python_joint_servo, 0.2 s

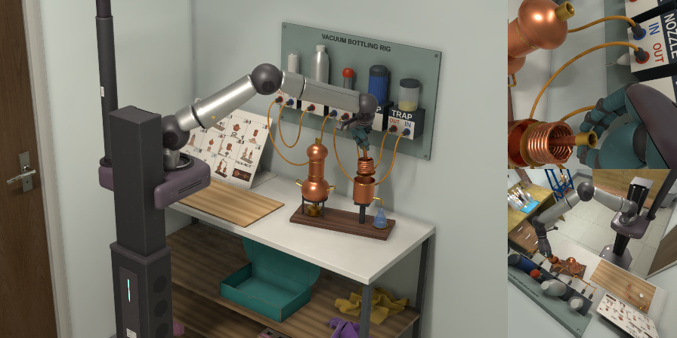R joints 51 59 15 50 -147 -64 56, 627 -383 322, 35 -20 -92, 51 86 1, 12, tips 15 31 124, 24 59 126, 6 58 125, -11 42 56, -22 42 51. Torso joints 845. Base. Camera -1630 -1690 1354, 72 57 -40, 63 -78 1
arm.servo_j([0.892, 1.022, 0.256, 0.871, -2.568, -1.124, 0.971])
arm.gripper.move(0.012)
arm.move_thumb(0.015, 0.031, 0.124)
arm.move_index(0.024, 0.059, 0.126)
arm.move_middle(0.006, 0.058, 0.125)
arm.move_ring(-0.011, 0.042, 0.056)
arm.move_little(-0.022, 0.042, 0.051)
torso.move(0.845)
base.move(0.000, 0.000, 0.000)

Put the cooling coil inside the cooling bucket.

arm.servo_j([0.864, 1.044, 0.196, 0.853, -2.512, -1.126, 0.940])
arm.gripper.move(0.000)
arm.move_thumb(0.016, 0.045, 0.120)
arm.move_index(0.023, 0.050, 0.123)
arm.move_middle(0.006, 0.053, 0.123)
arm.move_ring(-0.011, 0.043, 0.056)
